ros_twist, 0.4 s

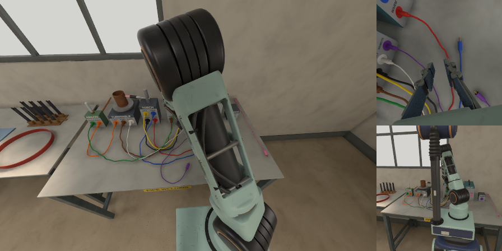R 495 59 912, 24 -35 -91, -83 -55 0, 26. Base. Head -4 46. Camera 0 129 1482, 69 -5 -72, -7 -100 0

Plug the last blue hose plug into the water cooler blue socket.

twist: {linear: {x: -0.069, y: -0.170, z: -0.087}, angular: {x: 0.00, y: 0.01, z: -0.46}}
gripper: {position: 0.026}
cmd_vel: {linear: {x: 0.000, y: 0.000}, angular: {z: 0.000}}
head: {pan: 0.00, tilt: 0.00}
